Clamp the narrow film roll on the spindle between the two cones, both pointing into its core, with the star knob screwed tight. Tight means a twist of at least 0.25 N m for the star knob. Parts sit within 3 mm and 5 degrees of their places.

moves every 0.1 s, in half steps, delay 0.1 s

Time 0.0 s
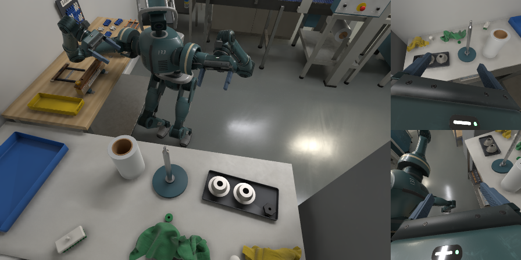C552 R408643470582554482479499402110e333672517 L521639412473553420415526545110e574667487

hold
R500496500 L500496500
R500488500e500488500 L500488500e500488500
R500476500e500476500 L500476500e500476500
R500466500e500466500 L500466500e500466500
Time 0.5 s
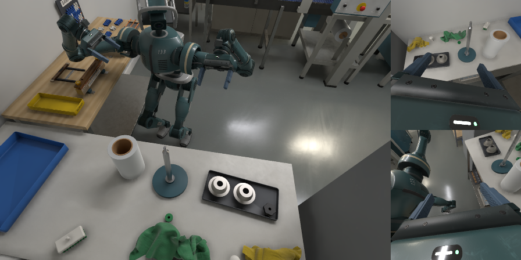C552 R408641470582554482479499402110e333670517 L521637412473553420415526545110e574666487

R500456500e501458498 L500456500e499456502
R500452500e502456496 L500452500e499452502
R500456500e501458498 L500456500e499454502
R500462500e499462502 L500462500e500462500
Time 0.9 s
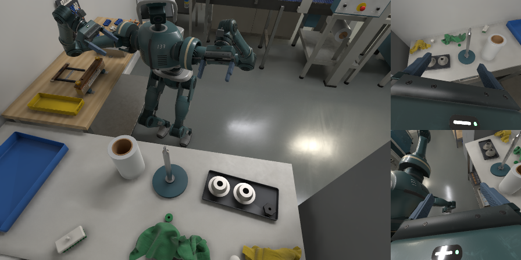C552 R408631470582554482480499402110e333662516 L521627412473553420415526545110e573657487

R500466500e499466502 L500466500e500466500
R500466500e500466500 L500468500e500466500
R500466500e500466500 L500466500e500466500
R500466500e500466500 L500466500e500466500
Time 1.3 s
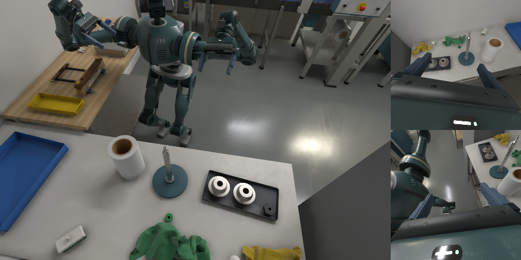C552 R408623470582554482479499402110e333651516 L521619412473553420415526545110e573646487

R500466500e500466500 L500466500e500466500
R500464500e500464500 L500464500e500466500
R500468500e499468502 L500468500e501468498
R500464500e500464500 L500464500e500464500
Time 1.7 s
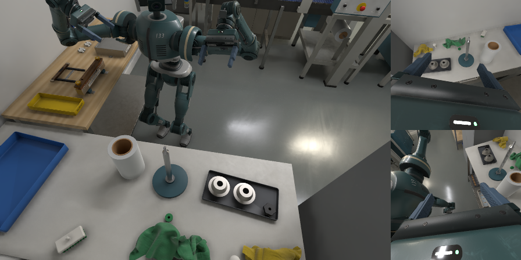C552 R408616470582554482480499402110e333646516 L521612412473553420415526545110e573641487

R500464500e500464500 L500464500e500464500
R500464500e500464500 L500464500e500464500
R500464500e500464500 L500462500e500464500
R500466500e500466500 L500466500e500466500
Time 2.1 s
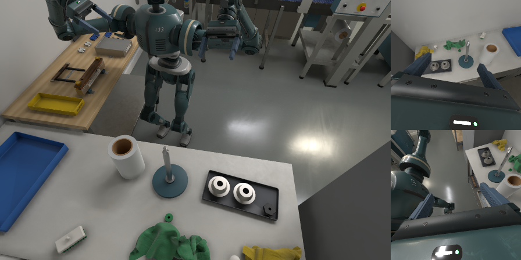C552 R408607470582554482479499402110e333636516 L521603412473553420415526545110e573631487

R500468500e500468500 L500470500e500468500
R500468500e500466500 L500468500e500468500
R500470500e499470502 L500470500e501472498
R500480500e495476504 L500480500e500482496
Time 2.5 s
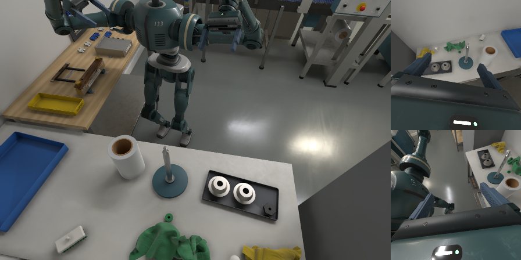C552 R408601470582554482480499402110e333630516 L521597412473553420415526545110e573625487

R500492500 L500492500
hold
hold
hold
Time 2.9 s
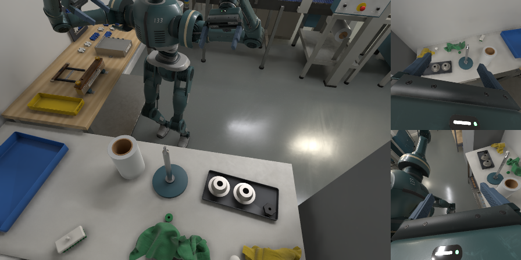C552 R408599470582554482479499402110e332627517 L521595412473553420415526545110e574623486

hold
hold
B503503501
B507507502
B513512503
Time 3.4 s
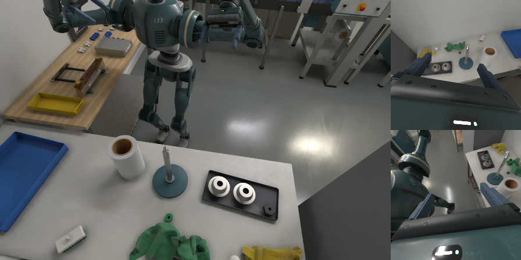C552 R408599470582554482480499402110e333627516 L522595411473553419415526545110e574623486

B518517505
B522522506
B526526507
B530530509
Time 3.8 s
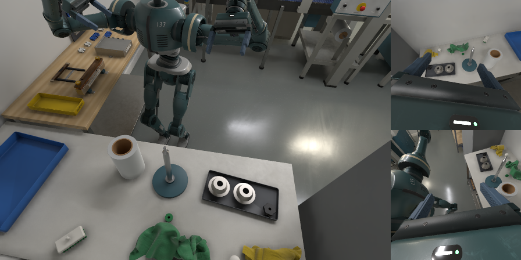C552 R415599456583554484481499402110e339627501 L530595399475553419414526544110e581623475

B533533510
B535534510
B536535510
B536536510
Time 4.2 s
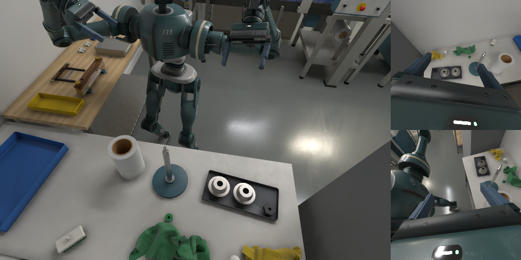C552 R425599437583554486484499401110e346627483 L541595384477553418413526541110e588623463

B537537510
B536536510
B535534510
B532532509
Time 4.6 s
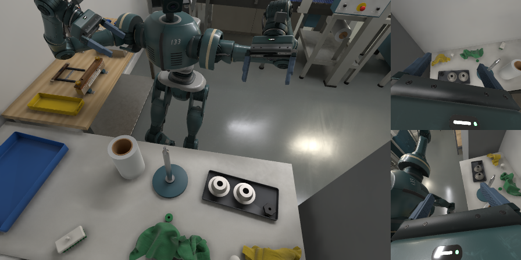C552 R438599415583554489487499401110e357627459 L555595366480553418411526539110e600623447

B530529508
B526526507
B522522506
B518517505
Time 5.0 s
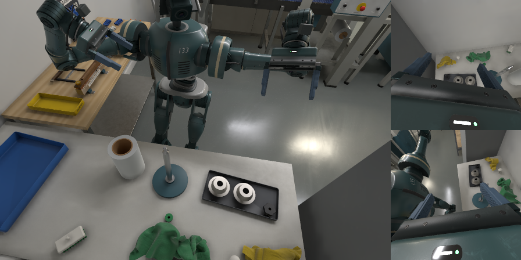C552 R449599397584554491490499401110e369627436 L568595350482553417410525536110e612623431

B513512504
B508508503
hold
hold
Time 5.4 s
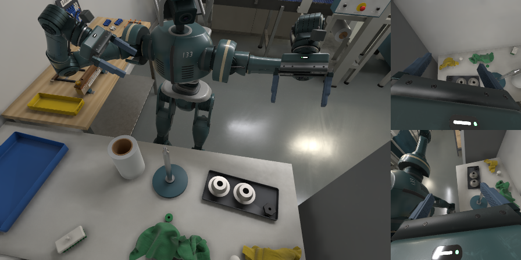C552 R452599392584554492491499400110e372627430 L571595346482553417410526535110e614623427

hold
hold
hold
hold
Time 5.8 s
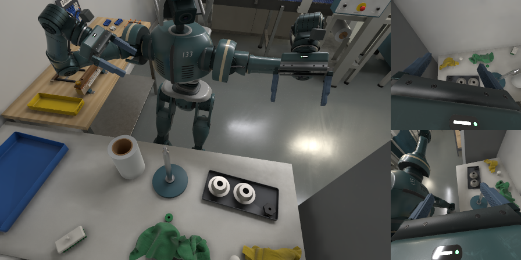C552 R452599392584554492491499400110e372627430 L571595347482553417410526535110e614623427

hold
L500502500500500500482
L501514494495498502500
L502532488488496505500
L503556479481494510500
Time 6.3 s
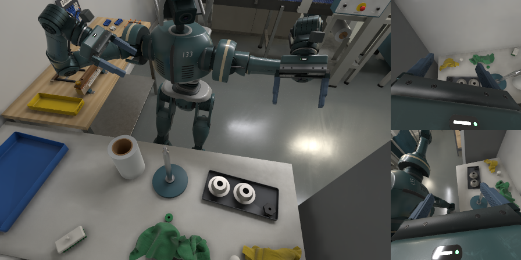C552 R452599392584554492491499400110e372627430 L571598346483549415409526533092e615629426

L503576470474494513500
L502588467471492516500
L503592470471492516500e449664506
L498594478476492514500
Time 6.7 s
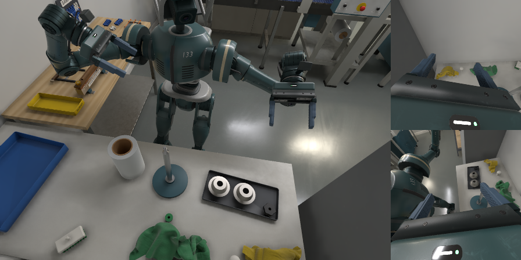C552 R452599392584554492491499400110e372627430 L571614339483531406405522524092e610655422

L493598484482494513500
L487602486487498511500
L483604489491500509500
L479604493493500508500
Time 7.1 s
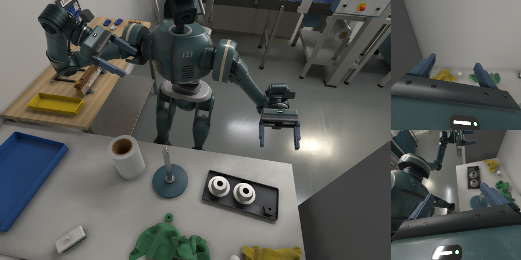C552 R452599392584554492491499400110e372627430 L569636336484517403403516519092e596684430

L475604500499502506500
L469604506506504506500e457540565
L466606511511506504500e468526562
L464606512514506503500e471518557
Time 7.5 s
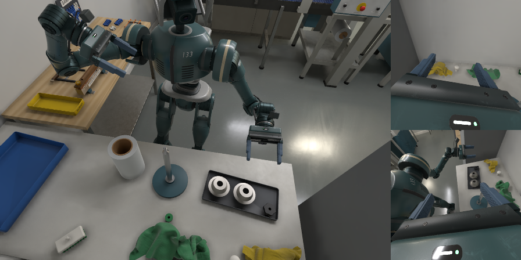C552 R452599392584554492491499400110e372627430 L562663337481518404403511522092e582699448

L463604514515506501500
L460602519519508499500
L457602524523510499500
L454600530529510498500
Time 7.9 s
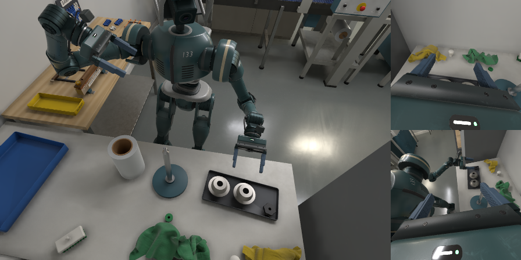C552 R452599392584554492491499400110e372627430 L553685341475531408404507529092e577702458

L450598532531510497500
L452594533531510497500
L456588530529510498500
L467568523523508499500
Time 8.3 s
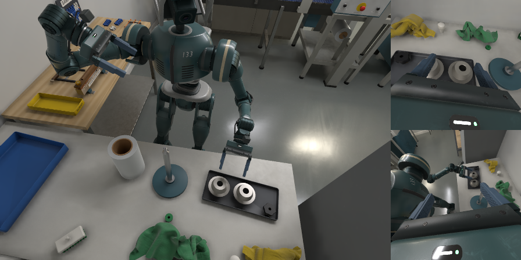C552 R452599392584554492491499400110e372627430 L543704348470550418407503536092e574702462

L478544515516504500500
L489520508507502499500
hold
L500500500
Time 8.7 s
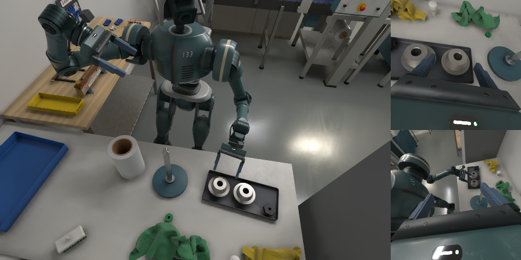C552 R452599392584554492491499400110e372627430 L539712351468557424408500539092e573703462

hold
L500502500
L497510494
L490522485500502500500
L481538476
L479548468500502500500
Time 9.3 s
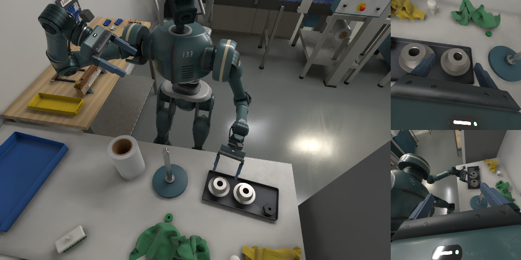C552 R452599392584554492491499400110e372627430 L538715349468557425408500540092e573703461

L480542466
L482532470
L487520477
L493512487
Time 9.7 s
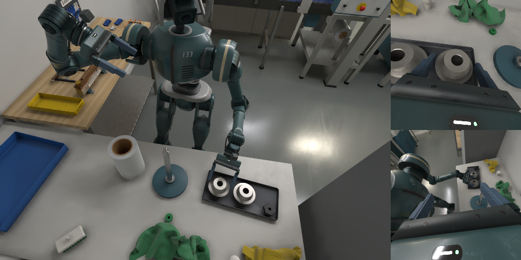C552 R452599392584554492491499400110e372627430 L533724342467557425409500541092e568706456

L498506495
hold
hold
L500500500500500500460
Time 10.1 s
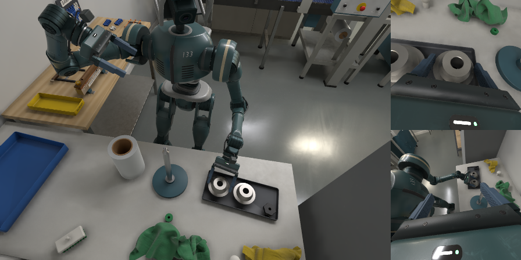C552 R452599392584554492491499400110e372627430 L532725341467557425409500541092e568706454

L500500500500500500460
L500500500500500500460
L500500500500500500460
L500500500500500500490
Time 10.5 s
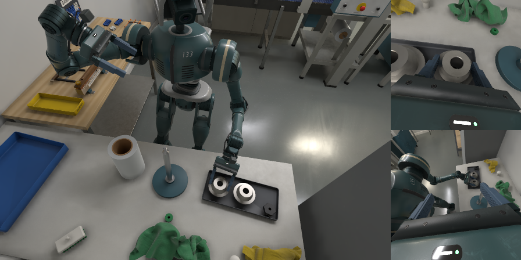C552 R452599392584554492491499400110e372627430 L532725341467557425409500541073e568706454

L500500500500500500490
L500498500500500500490
L500486500
L499466502
L495438502500502500500
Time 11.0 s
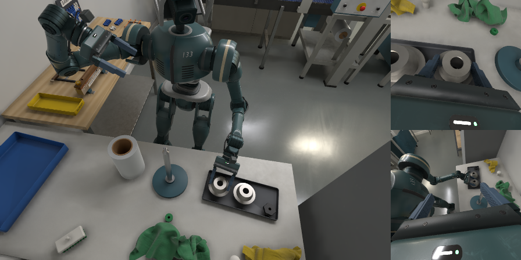C552 R452599392584554492491499400110e372627430 L532724341467558425409500541073e568706454

L489416503500506500500
L479406509499512502500
L468404512499516502500
L462404516498518499500
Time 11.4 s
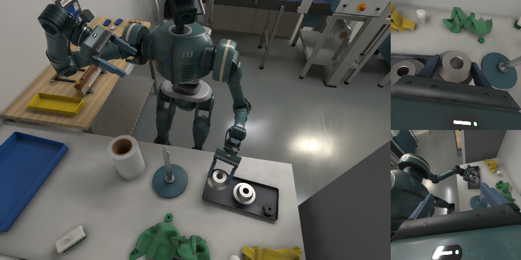C552 R452599392584554492491499400110e372627430 L529706342462558428411499546073e571705448

L457404515498520499500
L457406515500522500500
L457404515499522502500
L458404518499522502500
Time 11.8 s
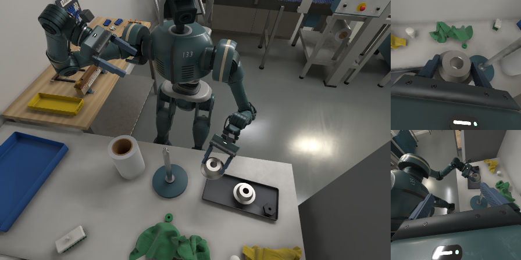C552 R452599392584554492491499400110e372627430 L519682346450558435421500561073e575700430

L458406518500522500500
L459406516500522500500e489462407
L460406515499520502500e482458408
L460408515499520502500e480452412
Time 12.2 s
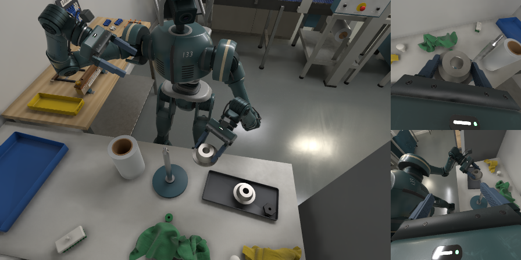C552 R452599392584554492491499400110e372627430 L511664349441558443430500572073e575694415

L465414515500520500500
L473434512500514500500e495452443
L483458506499508502500e512460470
L491480504e513480489
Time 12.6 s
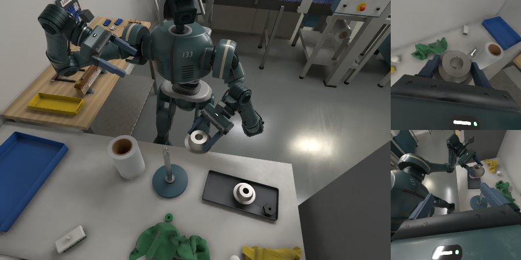C552 R452599392584554492491499400110e372627430 L504648352435558451440500580073e572683398

L499492502
hold
hold
R502510496501500503460 L485498499
R504522493502502508460 L467498498
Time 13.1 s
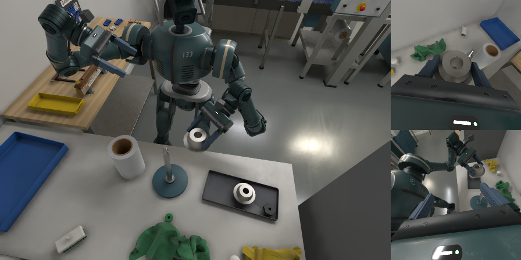C552 R452599392584554492491499400109e372627430 L503646352434557451440500580073e573680396

R507540488504504514460 L443498496
R510556482506504517460 L424498493497502501500
R511570476507506520460 L417498493e438496471
R511574472507508524500 L419496494499500502500
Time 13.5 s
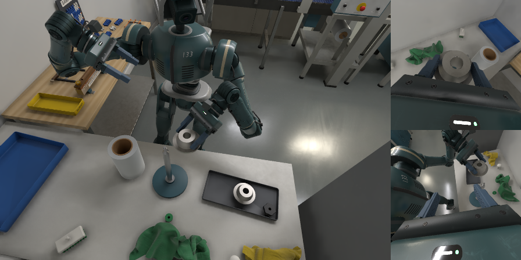C552 R454607390578562492489502401077e372628429 L492646351434557451441501581073e566678391

R508576473508508527500 L431498496
R503574474507508524500 L449502497
R497572473507510524500 L469510499
R490572472507512524500 L482518499
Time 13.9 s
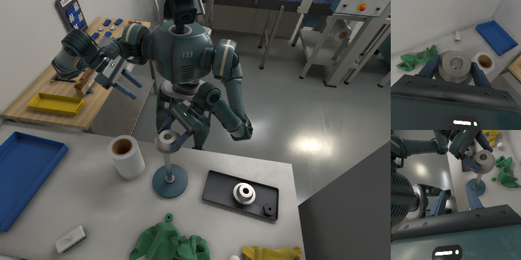C552 R455626383563577492481505402046e375629426 L476647350434557451441501580073e554678387

R486570472507512524500 L493530501
R484568471507512524500 L498540499
R477566471507512524500 L500546500
R471564470507514524500 L502552501
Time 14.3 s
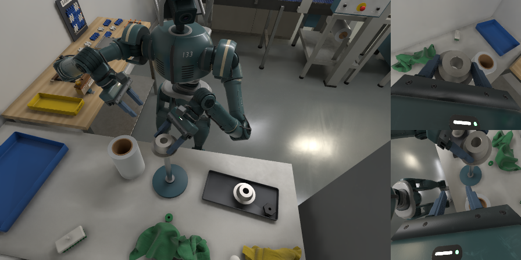C552 R453640377549587492473506404046e377630424 L474653350434557451441501581073e556681390

R466562470505516523500 L502564501e518538542
R464562471506516522500 L501580498
R458560472508516523500 L501590498
R455558470508516523500 L501598498
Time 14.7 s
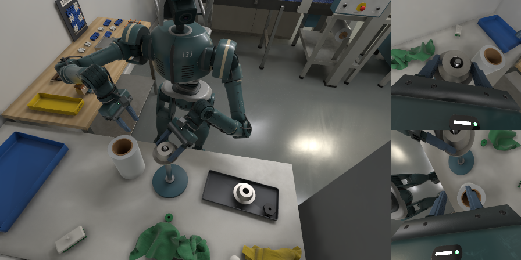C552 R445654371532594492461505408046e378631423 L474668350434557451441501581073e560689399

R448554469508516523500 L501602498
R443552471507518520500 L501600498
R440550472507518520500 L501600498
R439548473507518520500 L503600499
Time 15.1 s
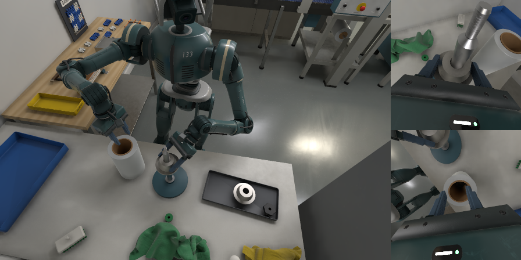C552 R432668363513599496447503415046e379633422 L474693350434557451441500581073e567698415

R449540477506516517500 L504596497
R460532481504512514500 L502584496
R475520488502508508500 L504566497
R488510493503504504500 L504546497
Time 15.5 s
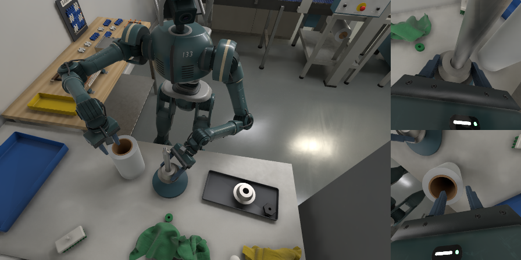C552 R423675359502600499439500421046e380634421 L474711350434557451441500581072e568700421

L502524496
R500500500499500502500 L502512496
hold
L502498496
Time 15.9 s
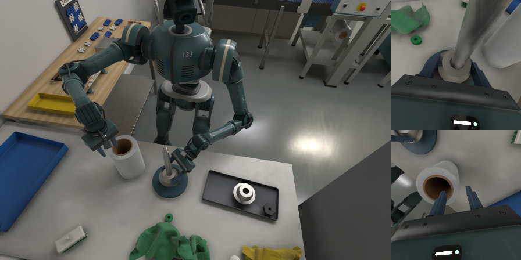C552 R421677358500600500438500422046e381634421 L474719350434557451441500581071e568701424

hold
hold
R500508500 L502498496500500500520
R500518500
R501532503 L502494501
